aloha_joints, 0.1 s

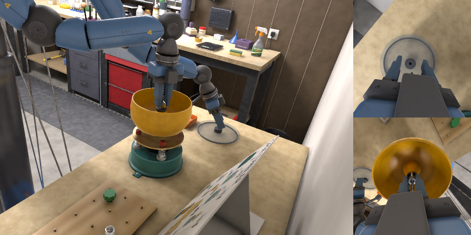R joints -42 42 60 0 -102 70, 518 175 226, 0 0 -100, -48 -88 0, 20. L joints 28 26 50 0 -46 -1, 614 502 56, 44 23 -87, 47 -88 0, 54. Torso joints 845. Camera 904 -464 572, -40 79 -47, 85 51 12
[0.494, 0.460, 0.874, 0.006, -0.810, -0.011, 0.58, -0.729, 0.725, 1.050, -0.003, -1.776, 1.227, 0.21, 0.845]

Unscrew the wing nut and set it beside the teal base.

[0.495, 0.458, 0.878, 0.008, -0.812, -0.013, 0.57, -0.733, 0.722, 1.055, -0.003, -1.776, 0.751, 0.01, 0.845]
